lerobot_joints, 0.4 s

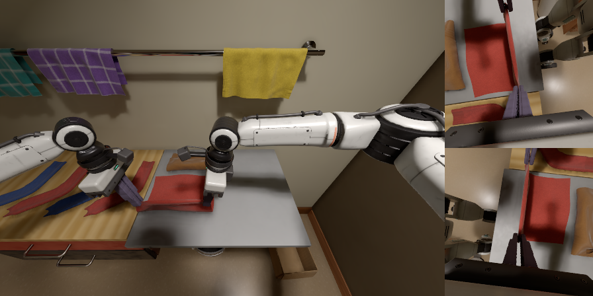R joints 91 14 -98 97 95 -70 -8, 396 49 855, -6 22 -97, 100 0 -6, 9. L joints 64 65 -65 114 88 -91 -42, 392 274 855, -6 -15 -99, -100 -1 6, 3. Torso joints 323. Base. Head 0 42. Camera 154 0 1299, 74 0 -67, 0 -100 0
{"right_j1.pos": 90.8, "right_j2.pos": 14.3, "right_j3.pos": -98.2, "right_j4.pos": 97.1, "right_j5.pos": 95.3, "right_j6.pos": -70.1, "right_j7.pos": -8.4, "right_grip.pos": 7, "left_j1.pos": 63.5, "left_j2.pos": 64.9, "left_j3.pos": -65.3, "left_j4.pos": 114.0, "left_j5.pos": 88.5, "left_j6.pos": -91.0, "left_j7.pos": -42.4, "left_grip.pos": 2, "t1.pos": 323.1, "forward.pos": 0.0, "left.pos": 0.0, "turn_left.pos": 0.0, "pan.pos": 0.1, "tilt.pos": 42.0}

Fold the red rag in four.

{"right_j1.pos": 89.9, "right_j2.pos": 13.0, "right_j3.pos": -97.3, "right_j4.pos": 87.0, "right_j5.pos": 99.7, "right_j6.pos": -71.0, "right_j7.pos": -18.0, "right_grip.pos": 5, "left_j1.pos": 66.8, "left_j2.pos": 58.2, "left_j3.pos": -66.6, "left_j4.pos": 102.6, "left_j5.pos": 88.9, "left_j6.pos": -94.3, "left_j7.pos": -46.7, "left_grip.pos": 4, "t1.pos": 322.7, "forward.pos": 0.0, "left.pos": 0.0, "turn_left.pos": 0.0, "pan.pos": 0.0, "tilt.pos": 42.0}
